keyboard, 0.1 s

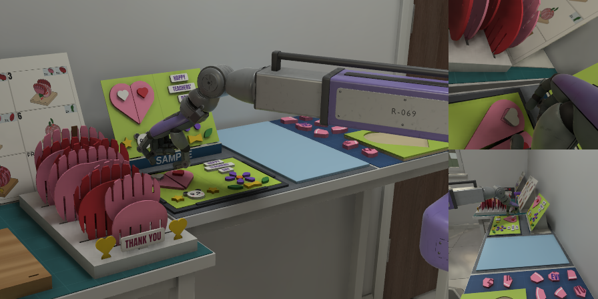R -117 572 1529, 0 100 0, -96 0 28, 19, tips 17 21 106, 17 75 105, 7 34 80, -8 28 70, -18 31 63. Base. Camera 601, 1 33 95, 100 -2 0

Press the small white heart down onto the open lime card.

> d16 r11 w7 z11 index 0 0 1 middle 0 1 1
